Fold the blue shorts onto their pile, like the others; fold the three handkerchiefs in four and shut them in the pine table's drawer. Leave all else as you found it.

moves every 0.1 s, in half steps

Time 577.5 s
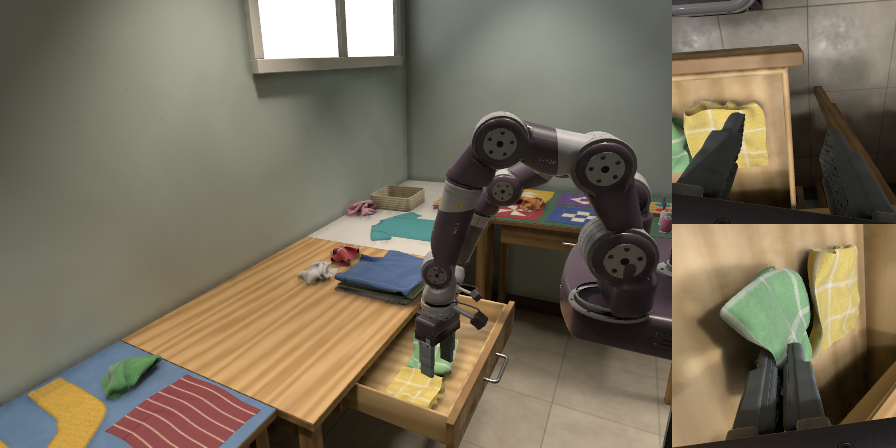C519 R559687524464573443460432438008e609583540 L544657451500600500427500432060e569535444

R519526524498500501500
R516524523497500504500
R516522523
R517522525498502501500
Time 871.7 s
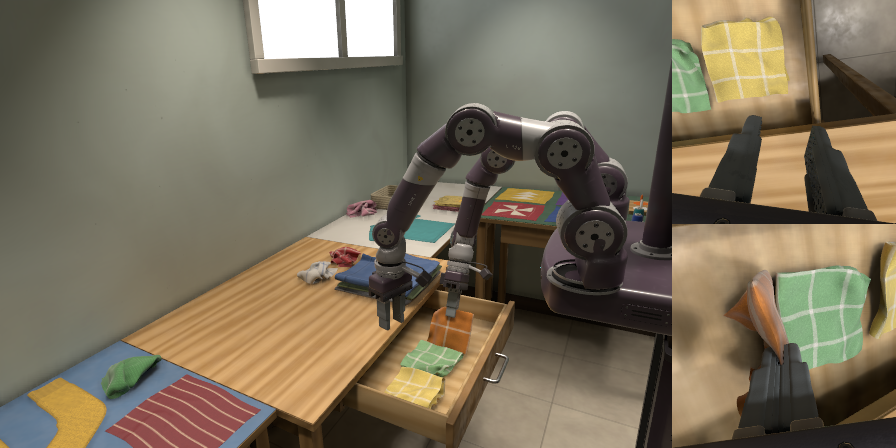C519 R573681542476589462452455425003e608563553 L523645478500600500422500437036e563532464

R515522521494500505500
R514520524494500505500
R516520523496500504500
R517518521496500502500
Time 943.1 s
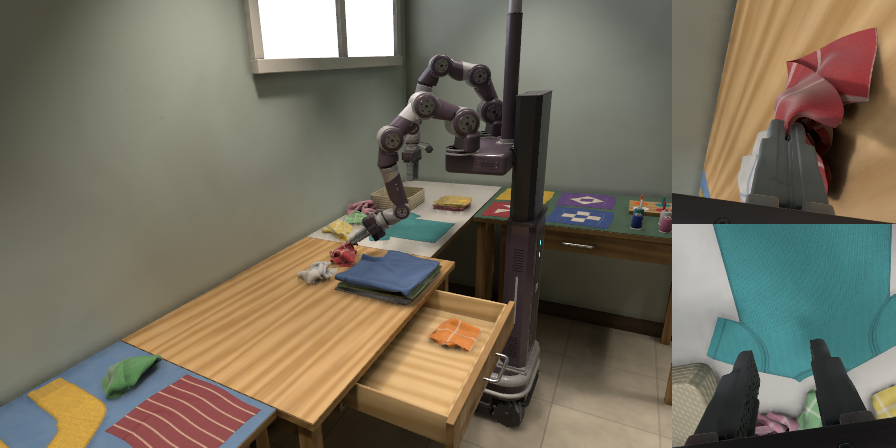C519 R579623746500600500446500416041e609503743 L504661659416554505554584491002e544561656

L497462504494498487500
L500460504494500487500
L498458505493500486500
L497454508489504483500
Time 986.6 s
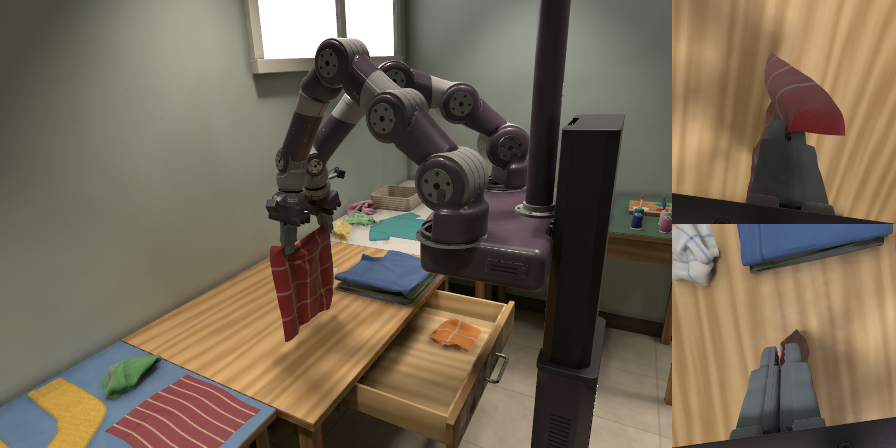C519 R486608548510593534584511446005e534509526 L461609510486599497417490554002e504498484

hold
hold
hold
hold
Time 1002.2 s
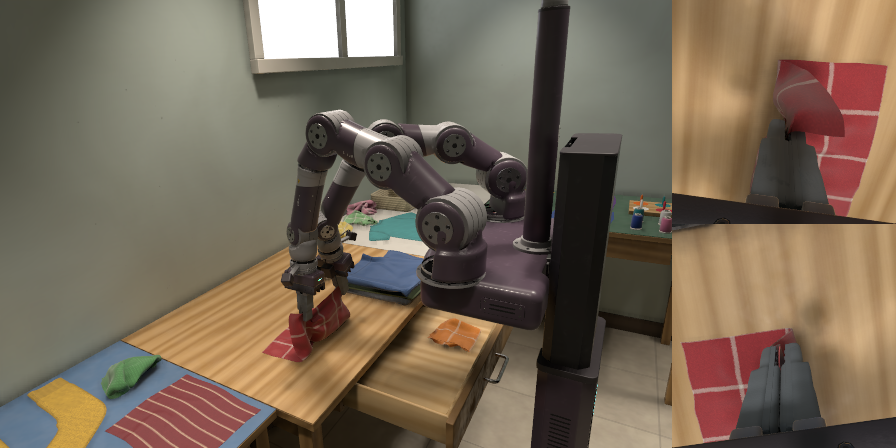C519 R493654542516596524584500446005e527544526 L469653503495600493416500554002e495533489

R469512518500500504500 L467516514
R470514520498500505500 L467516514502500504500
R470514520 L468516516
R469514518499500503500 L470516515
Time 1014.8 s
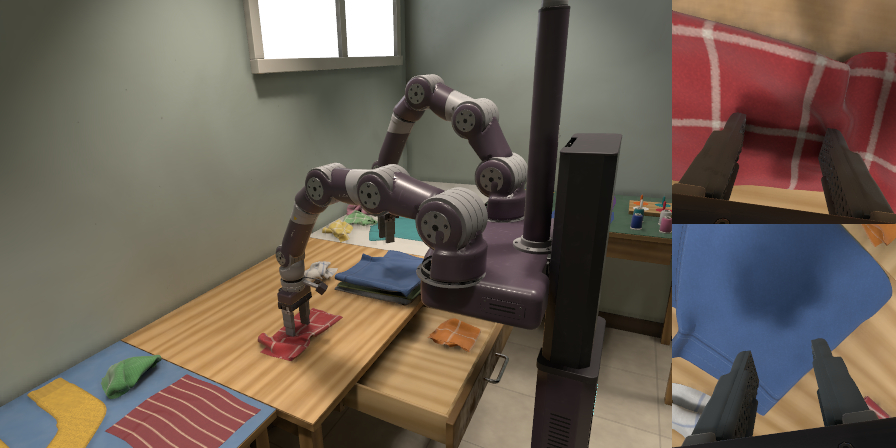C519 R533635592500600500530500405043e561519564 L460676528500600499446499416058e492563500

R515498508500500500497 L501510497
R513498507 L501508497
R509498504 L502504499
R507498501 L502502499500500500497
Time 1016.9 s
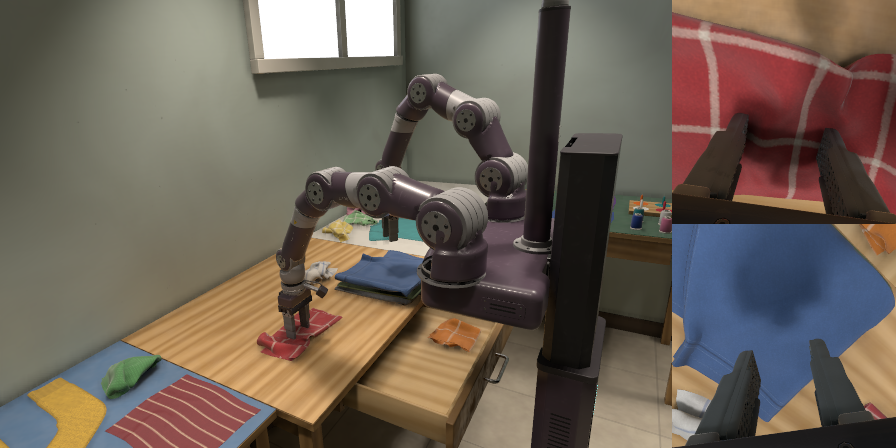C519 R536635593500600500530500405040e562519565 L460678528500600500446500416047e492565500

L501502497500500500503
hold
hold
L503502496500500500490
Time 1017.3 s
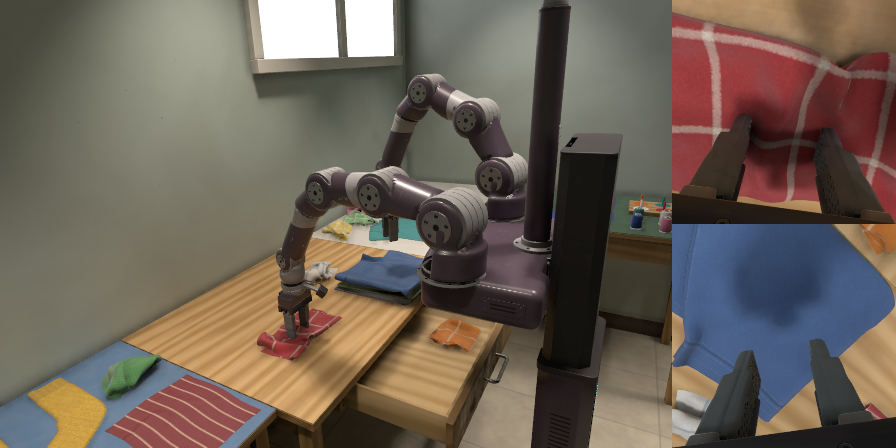C519 R536635593500600500530500405040e562519565 L460678528500600500446500416050e492566500

L503502496500500500490
hold
hold
L501502497500500500493
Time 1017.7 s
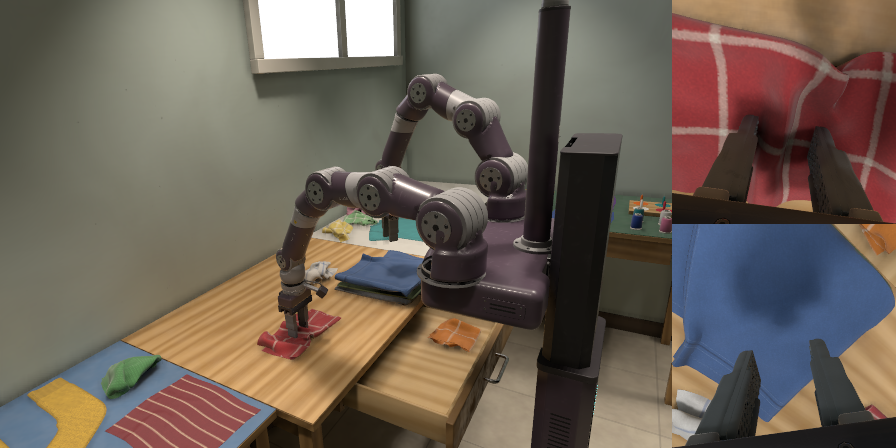C519 R536635593500600500530500405040e562519565 L460678528500600500446500416034e492565500

hold
hold
L501502497500500500492
hold
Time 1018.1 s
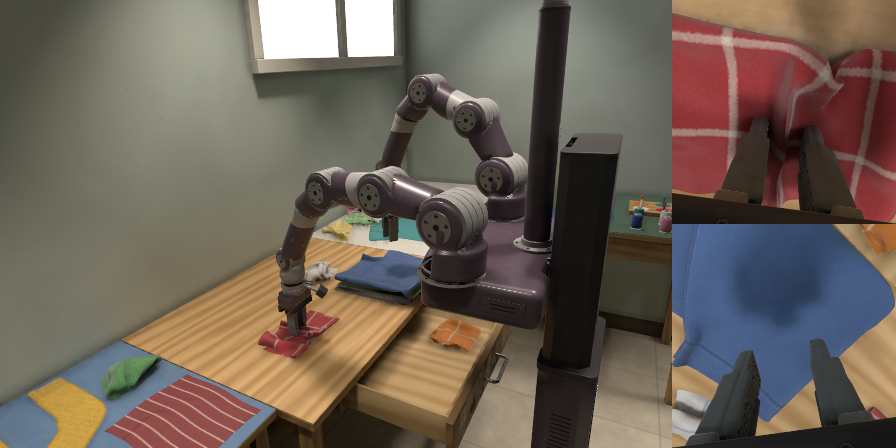C519 R536635593500600500530500405040e562519565 L460678528500600500446500416026e492566500

hold
L503502496500500500492
hold
hold
hold
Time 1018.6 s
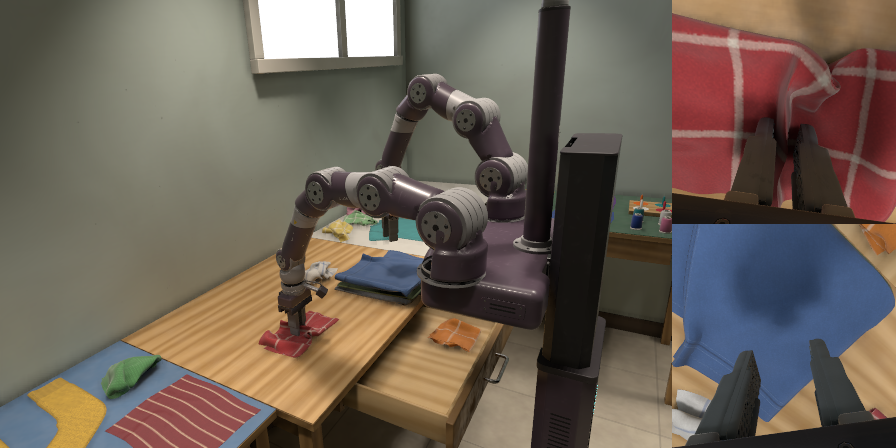C519 R536635593500600500530500405040e562519565 L460678528500600500446500416018e492565500

L503502496500500500492
hold
hold
hold
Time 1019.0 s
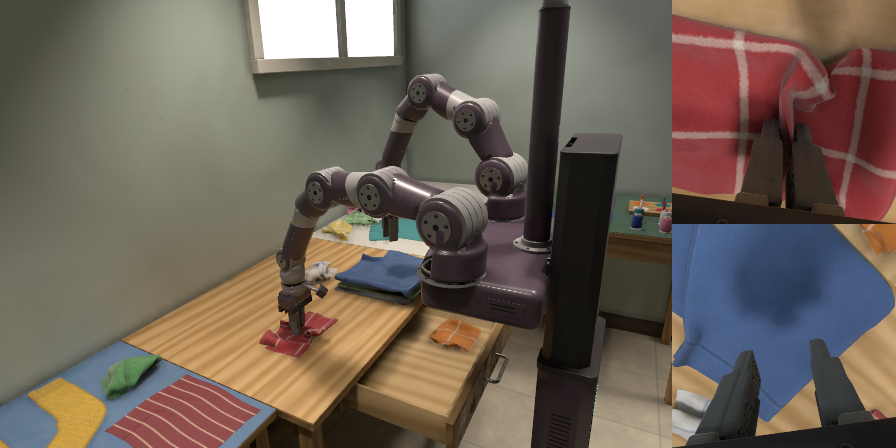C519 R536635593500600500530500405040e562519565 L460678528500600500446500416010e492565500

L501502497500500500495
L501502497500500500495
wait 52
L501498497
L501494497
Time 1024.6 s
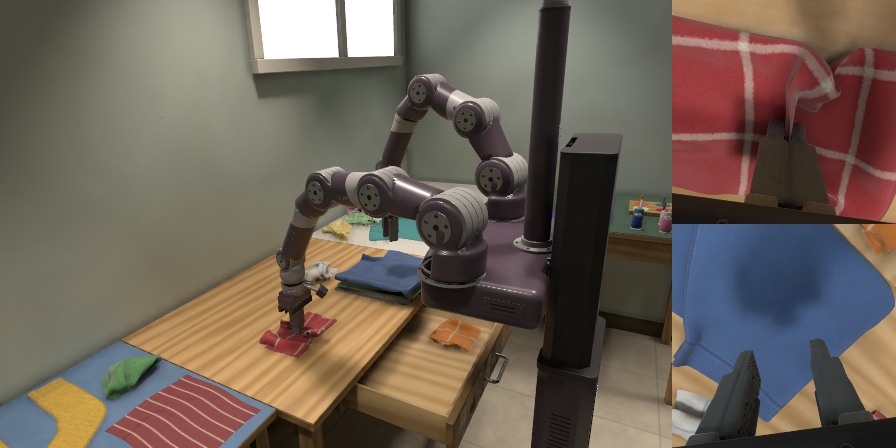C519 R536635593500600500530500405040e562519565 L460678528500600500446500416003e492565500

L501488497
L501480497
L502476499
L502476499
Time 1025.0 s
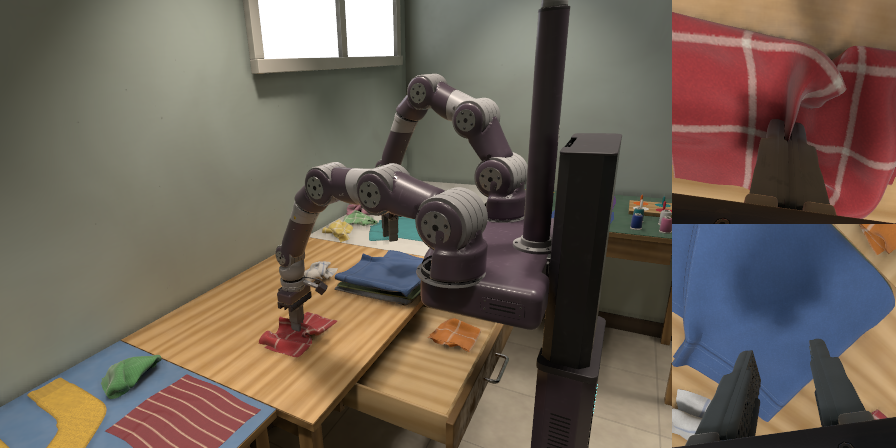C519 R536635593500600500530500405040e562519565 L460675528500600500446499416003e492562499

L499476498
L499476498
L502474499
L504472498
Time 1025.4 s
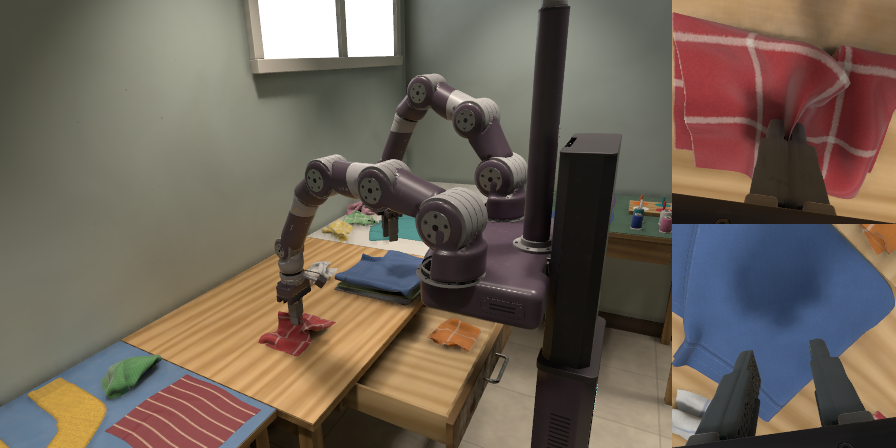C519 R536635593500600500530500405040e562519565 L460670528500600500446499416003e492557499

L502470499
L501470497
L502468499
L504468498
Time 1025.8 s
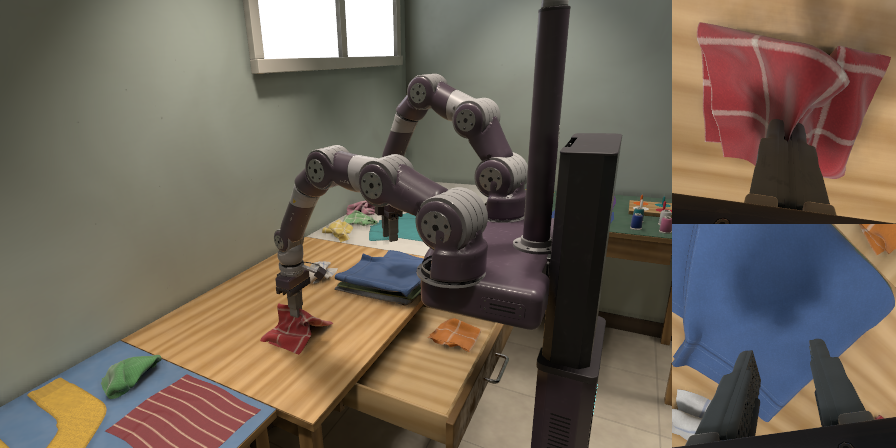C519 R536635593500600500530500405040e562519565 L460663528499600500446499416003e493552498

L504466498
L504464498
L505464497
L504462498
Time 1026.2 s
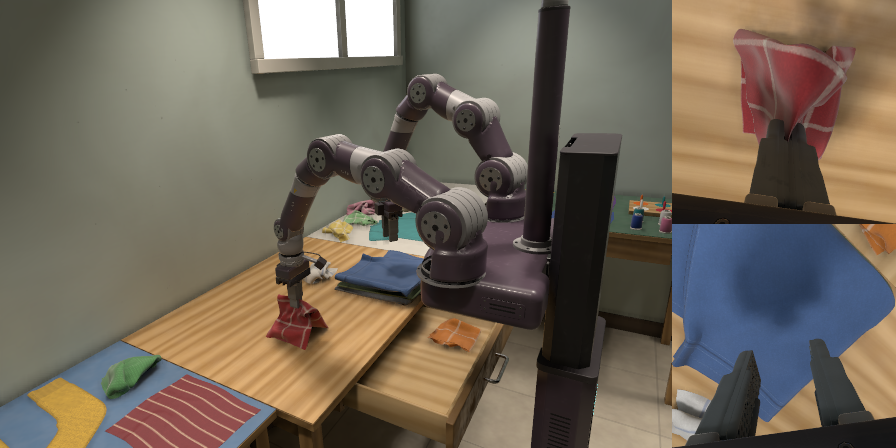C519 R536635593500600500530500405040e562519565 L461656528499600500446499416003e495546497

L505462497
L505462497
L505464497
L504466498
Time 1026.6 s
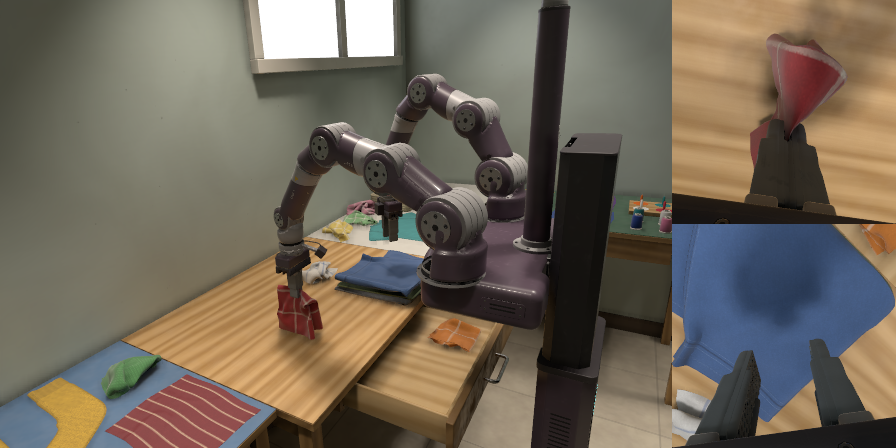C519 R536635593500600500530500405040e562519565 L461649528499600500446499416003e497539496

L505474497
L503482496
L501490497
hold
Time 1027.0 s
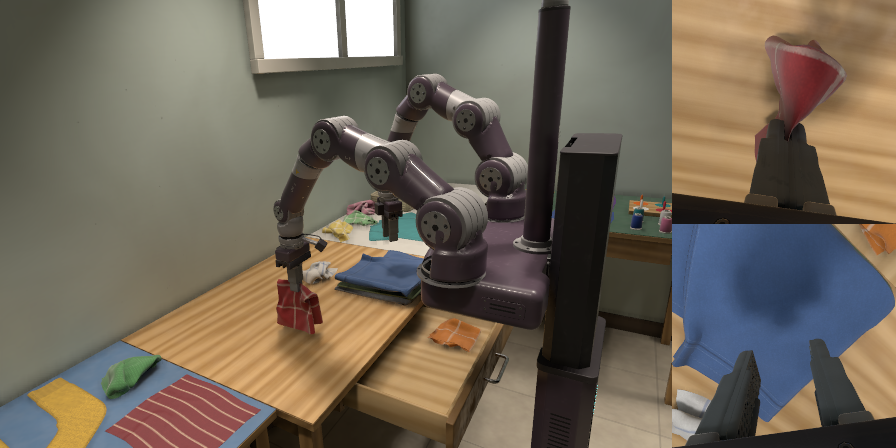C519 R536635593500600500530500405040e562519565 L462644527500600500446499416003e498536495

hold
hold
hold
hold
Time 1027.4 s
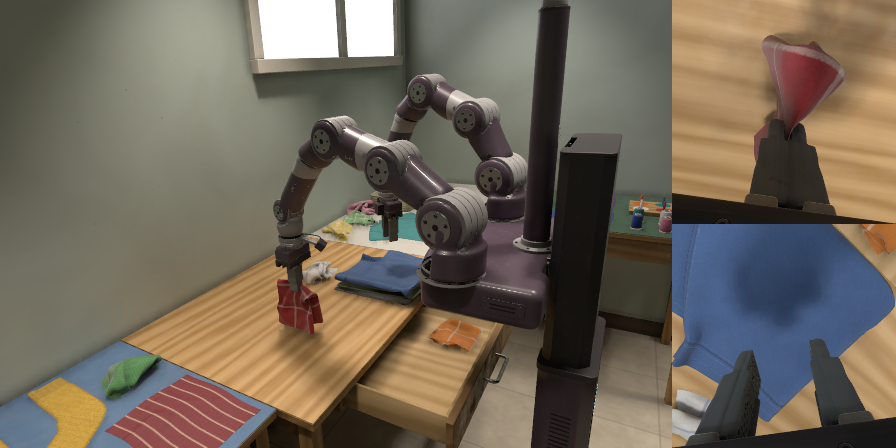C519 R536635593500600500530500405040e562519565 L462644528500600500446499416003e498536495

hold
hold
hold
hold
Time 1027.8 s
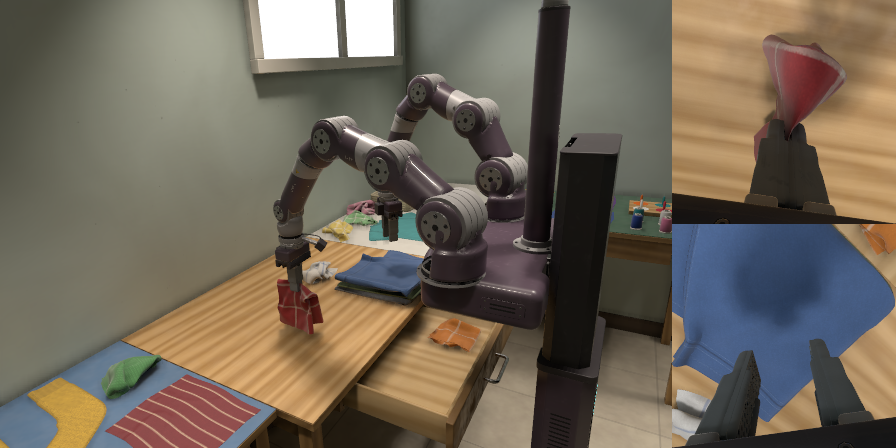C519 R536635593500600500530500405040e562519565 L462644528500600499446499416003e498536495

hold
hold
hold
hold
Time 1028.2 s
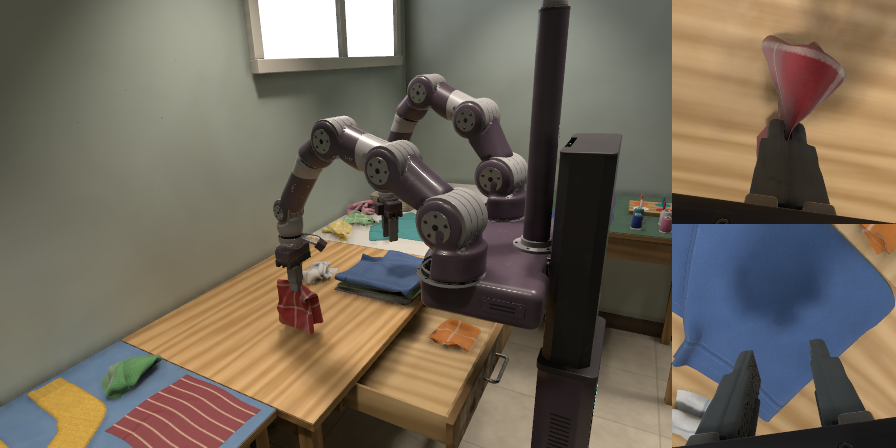C519 R536635593500600500530500405040e562519565 L462644528500600500446499416003e498536495

hold
hold
hold
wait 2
B499500500
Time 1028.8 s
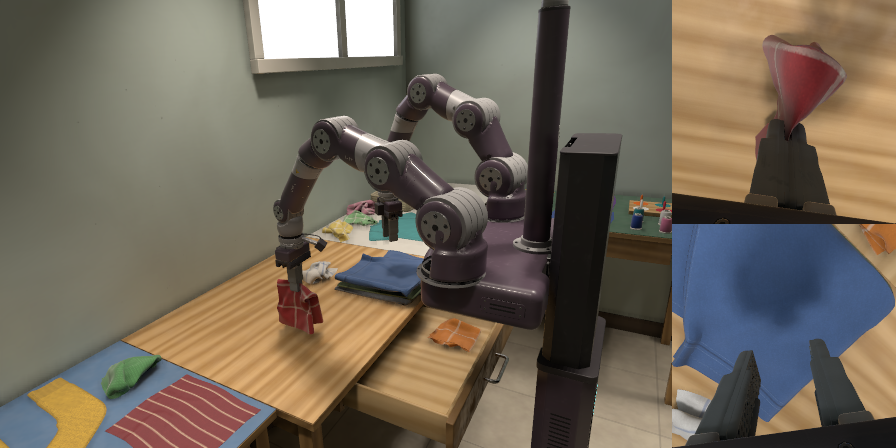C519 R536635593500600500530500405040e562519565 L462644528500600499446499416003e498536495

B492500500
B479500500
B465500500
B454500501
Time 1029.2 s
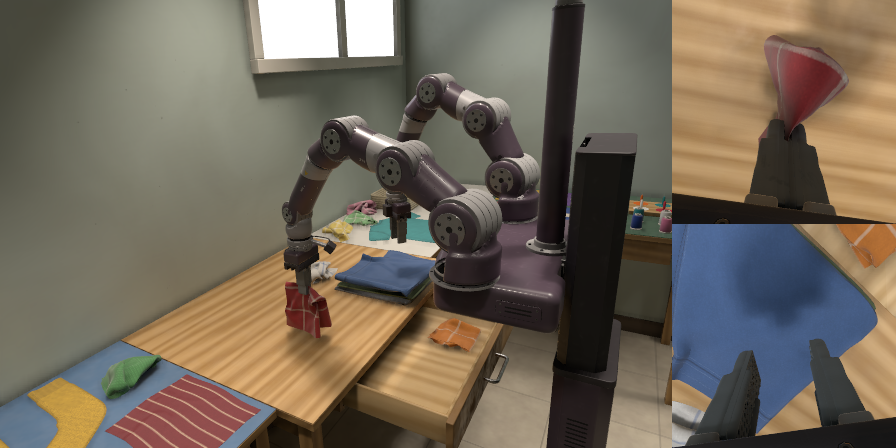C519 R544635588500600499530499405040e570518560 L471644522500600499446499416003e505536490

B446500501
B441499501
B440499500
R498500501 B443500500
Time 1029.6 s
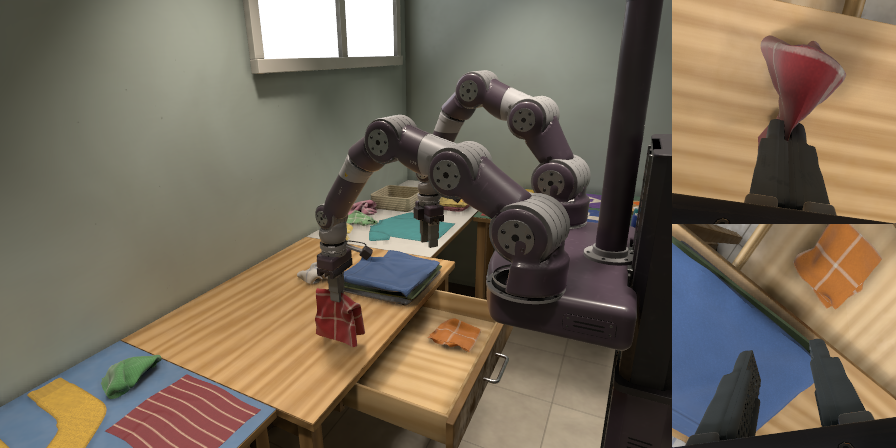C519 R564635575500600500530500405040e590519547 L490644509500600500446499416003e526536477

B450500501
B459500501
B471500500
B485500500
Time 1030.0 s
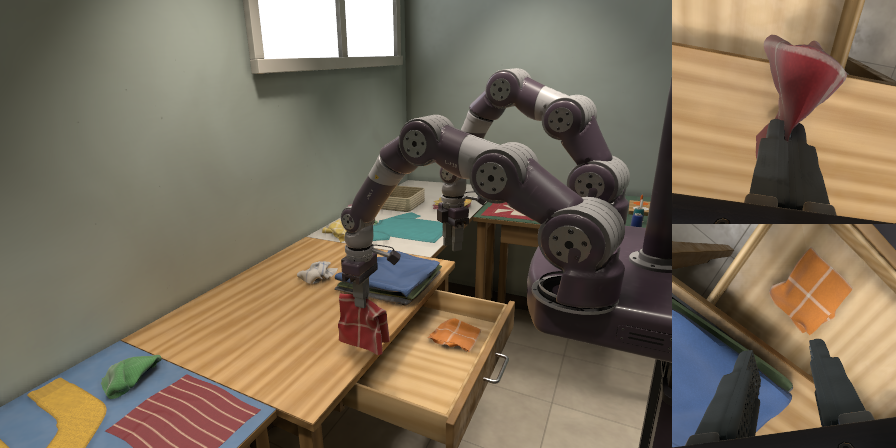C519 R580634564500600500530500405040e605519537 L507643498499600500446499416003e541537467

hold
hold
hold
hold
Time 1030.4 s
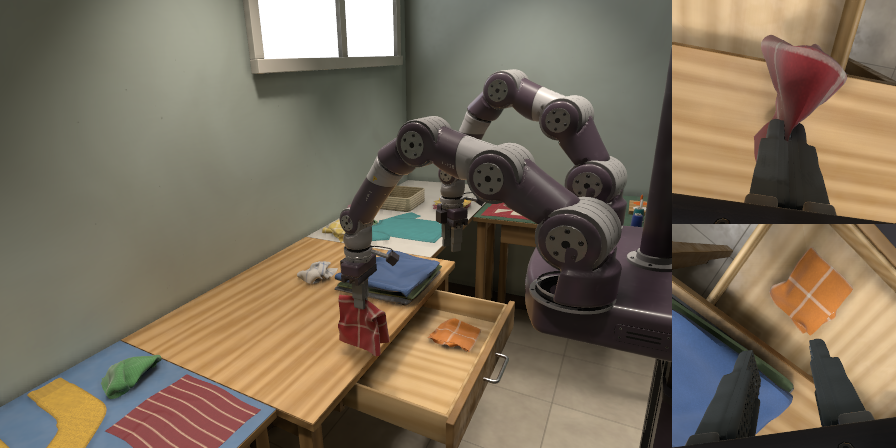C519 R579635565500600499530499405040e606519537 L506644499500600499446499416003e542537466

hold
hold
hold
hold
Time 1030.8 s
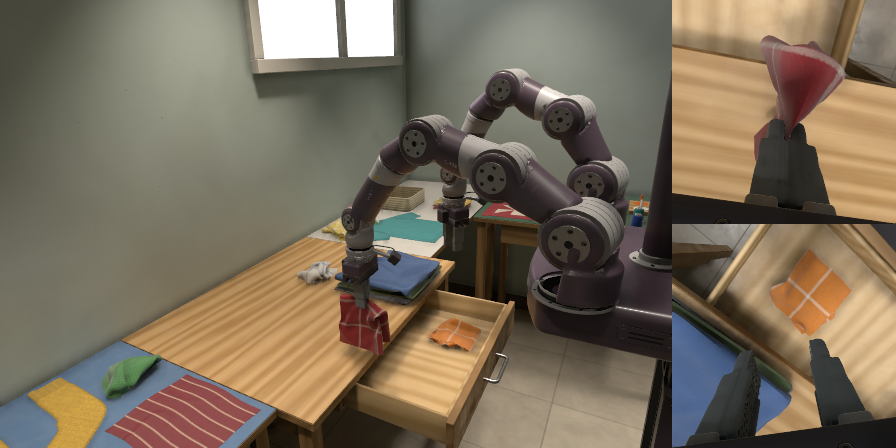C519 R580635565500600500530500405040e606519537 L506644499500600500446499416003e542536466

hold
hold
hold
R501498497
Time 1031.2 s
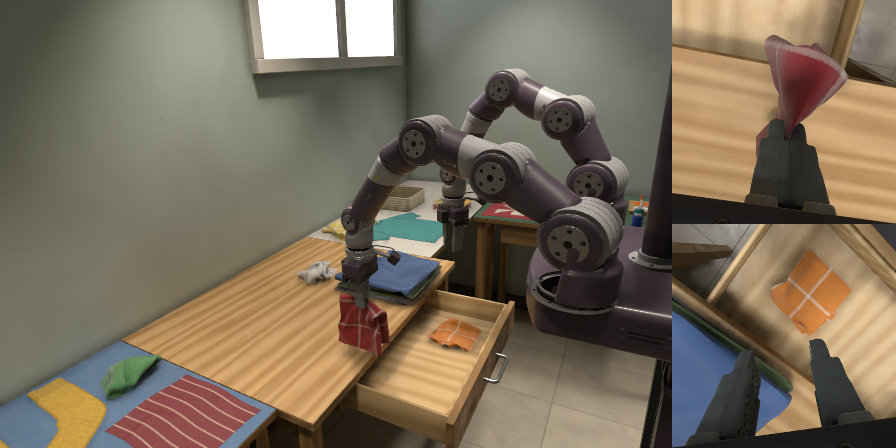C519 R580635565500600500530500405040e606519537 L506644499500600500446499416003e542536466

hold
hold
hold
L515498499
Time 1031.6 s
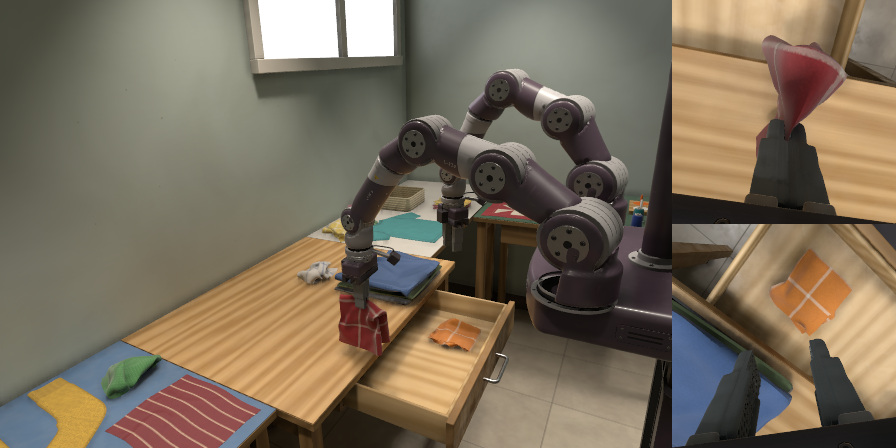C519 R580635565500600500530500405040e606519537 L506644499500600500446499416003e542536466

L532498502502500499500
L549500504504500498500
L559500506504500498500
L564500506504500498500
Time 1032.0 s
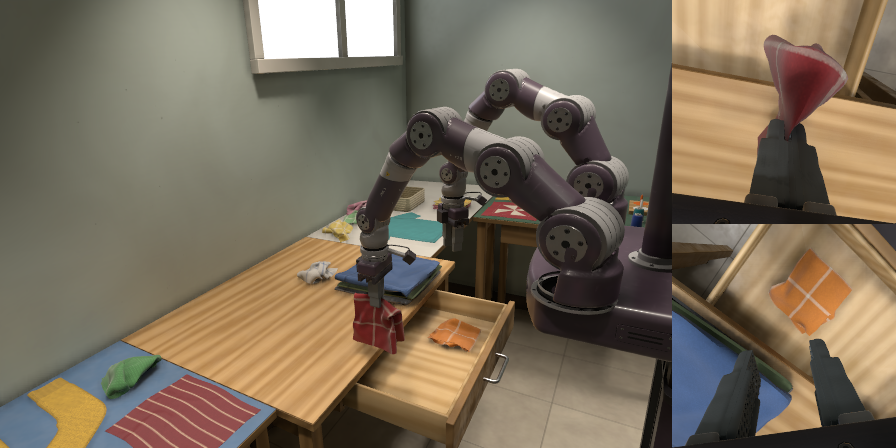C519 R580635565500600500530500405040e606519537 L516644500500600501446501416003e546533468

L563500509504500496500
L561502510504500496500
L559502511504500496500
L556502514505502497500
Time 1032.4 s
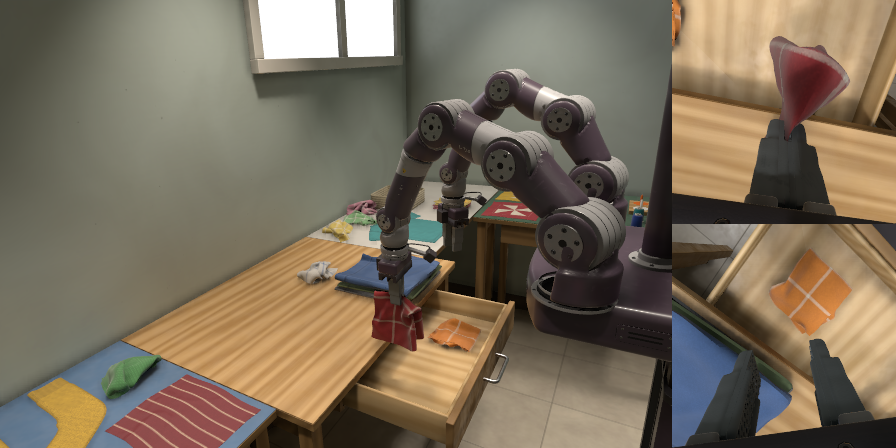C519 R580635565500600500530500405040e606519537 L529645503502600504446505416003e552530470

L555504515
L551504517503500496500
L547504519504500496500
L545506522504500496500
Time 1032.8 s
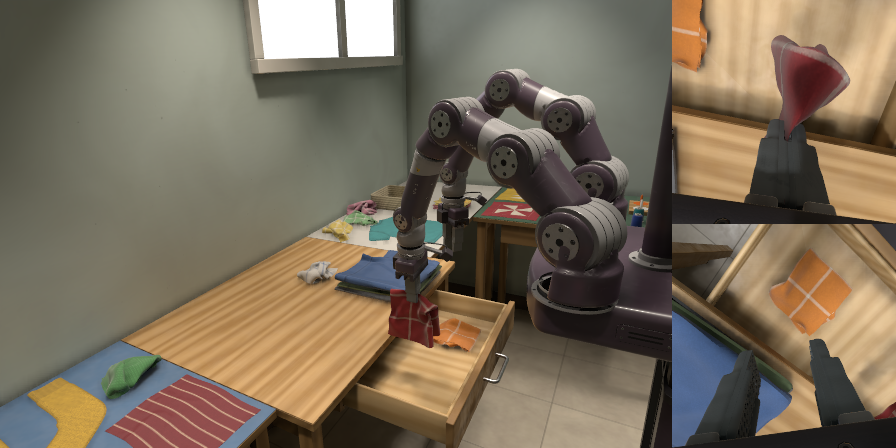C519 R580635565500600500530500405040e606519537 L540646507504600507446508416003e558529473

L544506525507500496500
L544510530509500496500
L544516534508500494500
L546522538508500494500
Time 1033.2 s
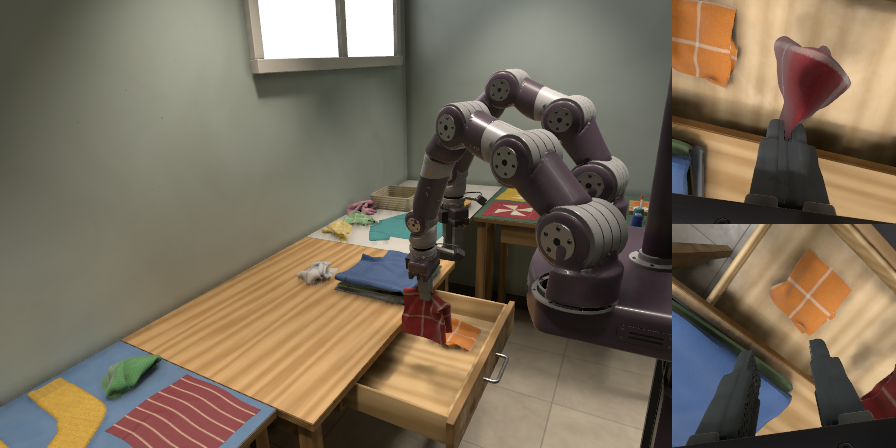C519 R580635565500600500530500405040e606519537 L551650515508599512446515417003e562532477

L545526540510500493500
L543532541510500493500
L543534541511500495500
L538536537513500494500
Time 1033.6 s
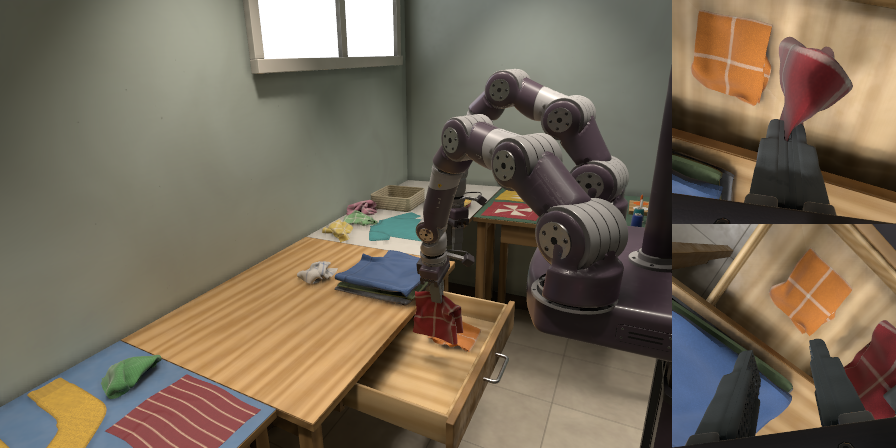C519 R580635565500600500530500405040e606519537 L559656523511598518447521418003e566539482

L531538531513500494500
R501498497 L522538522511502495500
L516536514511500495500
L508536507510500493500
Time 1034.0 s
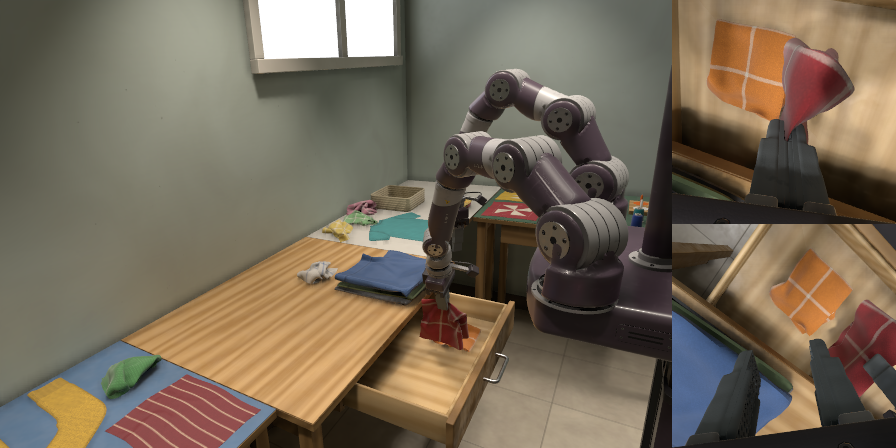C519 R580635565500600500530500405040e606519537 L565665529515596525448529420003e568548484

L503532501510500493500
L499520498507500496500
hold
hold
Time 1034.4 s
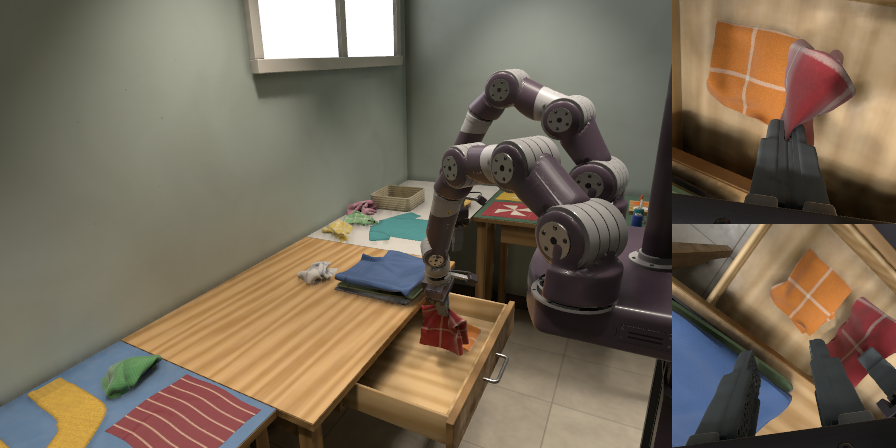C519 R580635565500600500530500405040e606519537 L565670529518594529449534421003e567554483

hold
L501498497502500499500
hold
hold
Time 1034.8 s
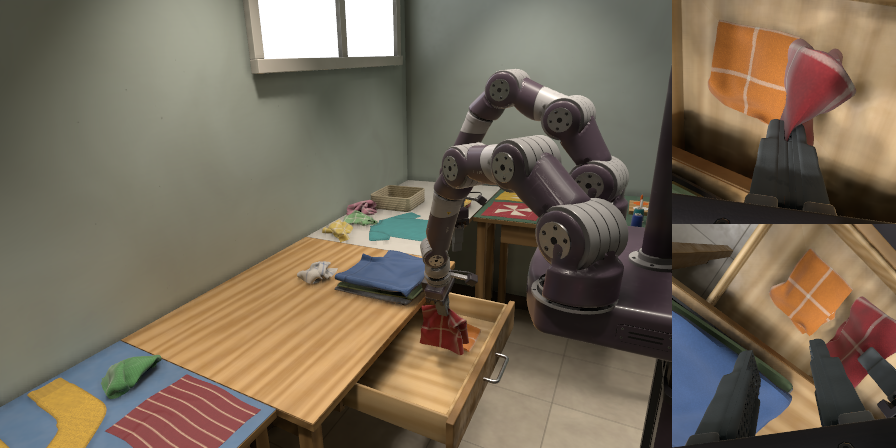C519 R580635565500600500530500405040e606519537 L565670529519594530449535421003e567554483

L501512497504500498500
L502530495507500496500
L499536494511500495500
L496534493511500495500
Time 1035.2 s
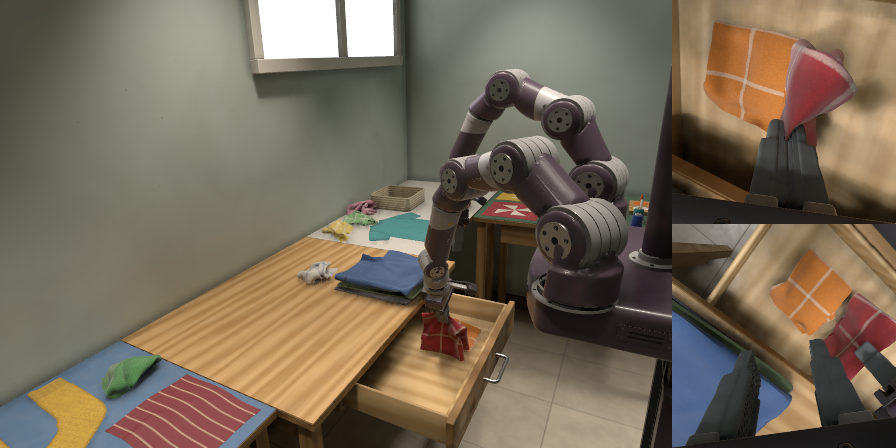C519 R580635565500600500530500405040e606519537 L565676529522591535450541423003e566560481

L496530491510500493500
L494526487508500494500
L491524482507500496500
L487522478507500496500
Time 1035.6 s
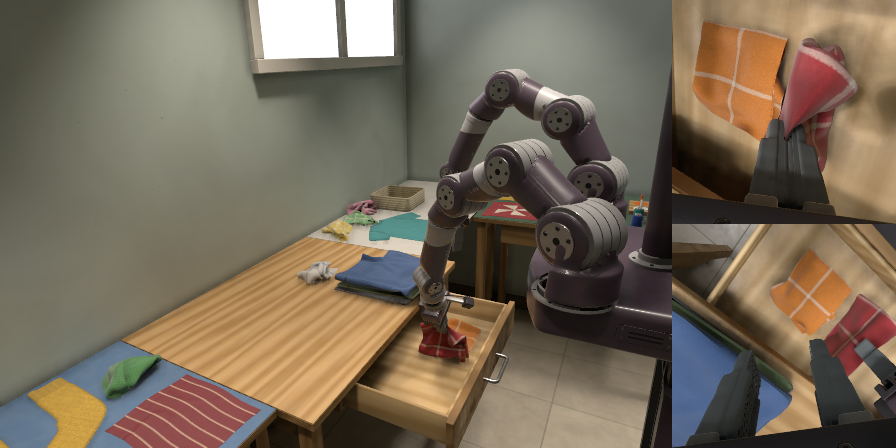C519 R580635565500600500530500405040e606519537 L563683526525588539452547426003e563568478

L485520474507500496500
L485518474505500497500e480520487
L486518476
L486518476502498499500
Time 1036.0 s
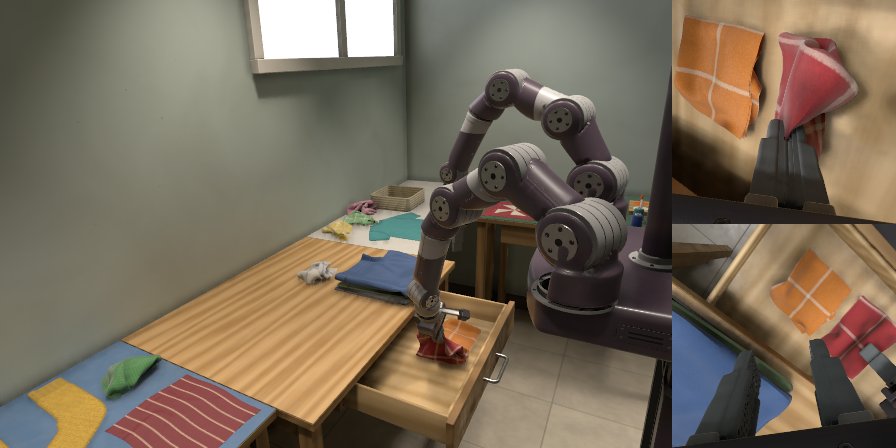C519 R580635565500600500530500405040e606519537 L560687521527586542453550428003e559572475

L488518477
L488516477502500499500
L487514479
L487514479
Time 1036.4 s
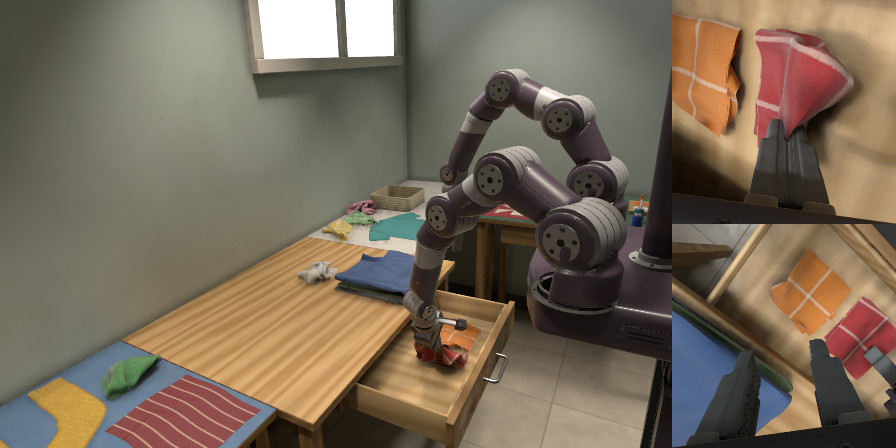C519 R580635565500600500530500405040e606519537 L557691517528586543453551428003e556576472

L490516480
L491514482
L492514484
L492514484
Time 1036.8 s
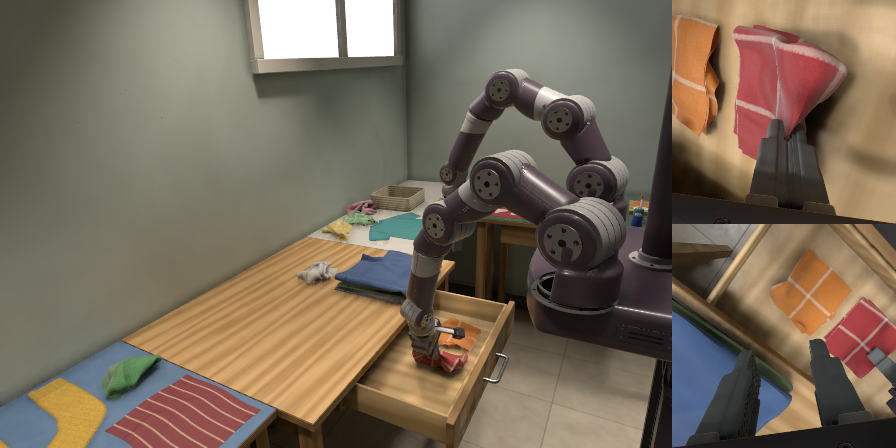C519 R580635565500600500530500405040e606519537 L555694513528586543453551428003e554579469

L491510487
L494508487
L496506491
L497504495
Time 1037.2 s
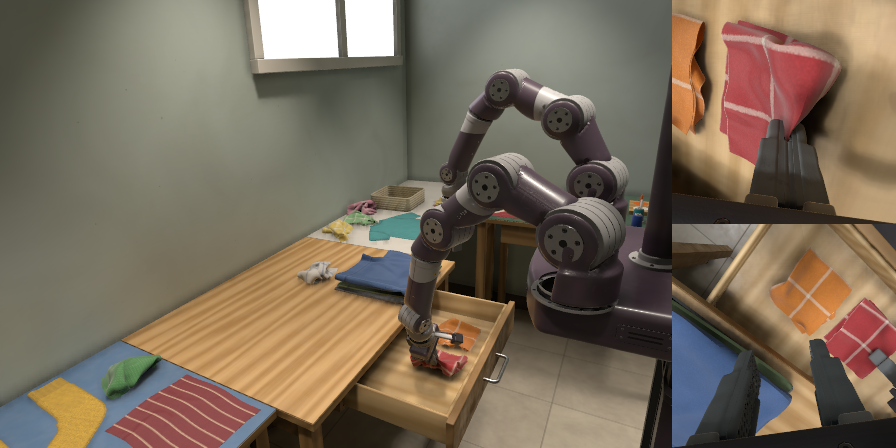C519 R580635565500600500530500405040e606519537 L554697511528586543453551428003e553582468

hold
L501500497
hold
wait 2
L498502496502500499500
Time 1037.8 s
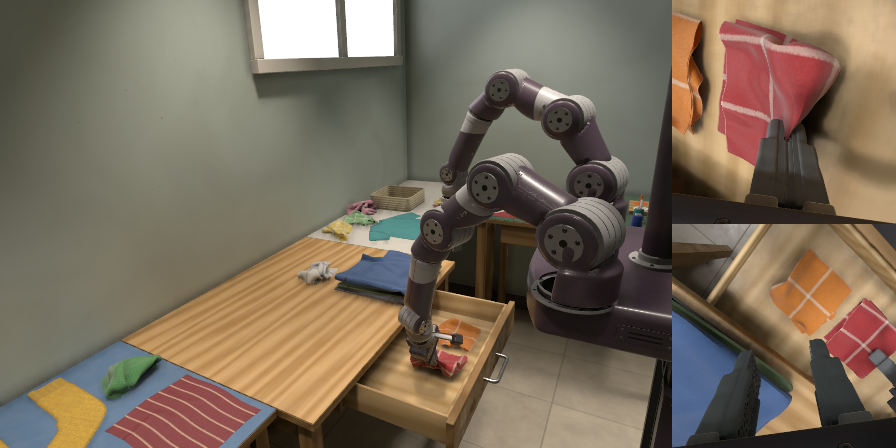C519 R580635565500600500530500405040e606519537 L553697511528586543453551428003e553582468

L498504496
L500506496
L499506494502500499500
L497506495
